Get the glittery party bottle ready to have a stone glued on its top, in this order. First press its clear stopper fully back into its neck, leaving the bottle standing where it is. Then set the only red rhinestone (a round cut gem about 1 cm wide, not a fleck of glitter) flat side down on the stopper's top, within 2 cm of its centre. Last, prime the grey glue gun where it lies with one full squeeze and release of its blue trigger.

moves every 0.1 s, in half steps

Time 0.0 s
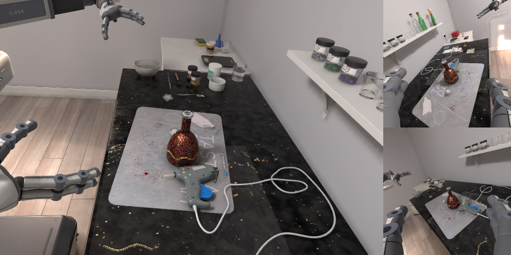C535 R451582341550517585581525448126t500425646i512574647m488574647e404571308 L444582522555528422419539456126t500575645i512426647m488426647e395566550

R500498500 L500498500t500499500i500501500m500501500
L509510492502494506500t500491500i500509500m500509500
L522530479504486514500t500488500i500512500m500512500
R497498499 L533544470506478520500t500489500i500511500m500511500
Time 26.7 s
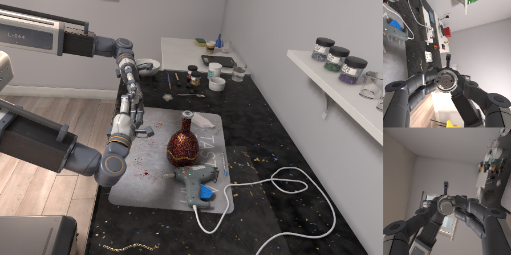C535 R468610436510476596524595522031t500474646i512523647m488520646e439615377 L466608444532520408482405473030t500524645i512477646m488476646e423590493

Rm500507500
Rm500507500
Rm500504500
Ri500500499m500499500
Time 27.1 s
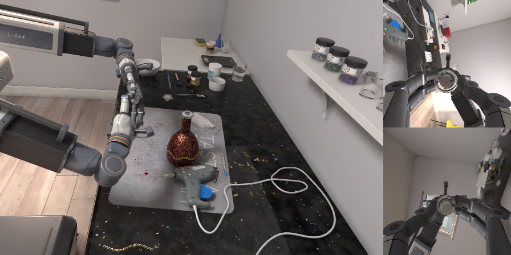C535 R468610436510476596524595521034t500474646i512525646m488526646e439615377 L466608444532520408482405473030t500524645i512477646m488476646e423590493

hold
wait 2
R500502486
R505508459
R513510435499500498500
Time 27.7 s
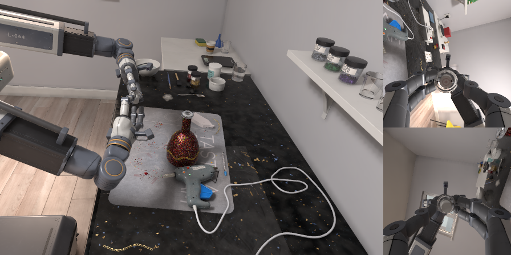C535 R468611432510476596524595521034t500474646i512525646m488525646e439615374 L466608444532520408482405473030t500524645i512477646m488476646e423590493

R525510417495498496500
R538506411487498494500
R548500412481498493500
R552496414479496492500 L504498500507500500500
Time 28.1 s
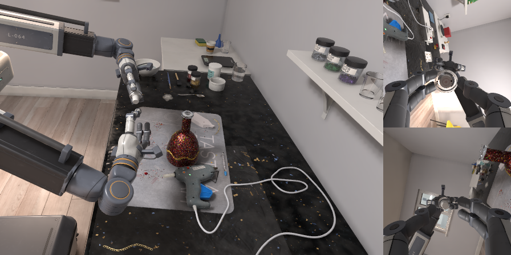C535 R476613414508483598528595514034t500474646i512525646m488525646e448614358 L466608444532520408482405473030t500524645i512477646m488476646e423590493

R554494413479496492500 L515498502521500503500
R552494417480496491500 L527500504532500506500
R547494425482498490500 L529500505537500505500
R540494436483498492500 L529498505537500505500
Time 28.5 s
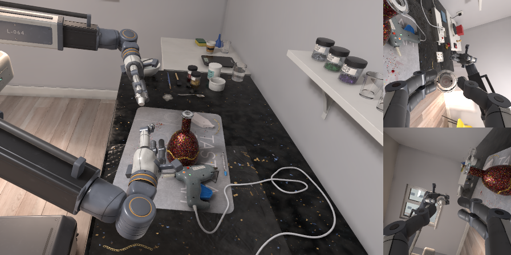C535 R487613396505498600533594500034t500474646i512525646m488525646e461607342 L471609445531539414484412454030t500524645i512477646m488476646e428582491

R532496446485498495500 L527498504535500506500
R523496462491498496500 L527500504535500506500
R511496484 L528500503534500505500
R501496497 L528498503535500503500
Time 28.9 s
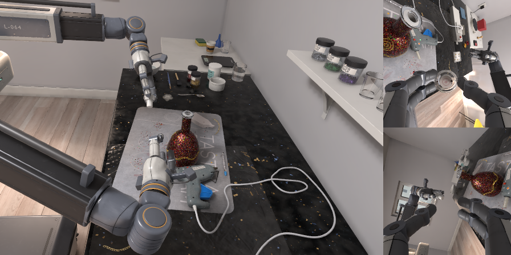C535 R493613388503505600536593494034t500474646i512525646m488525646e467603335 L478610446529561427488426434030t500524645i512477646m488476646e435571486

L528498503537498505500
L528500503535498506500
L528500503534500505500
L528500503534500505500
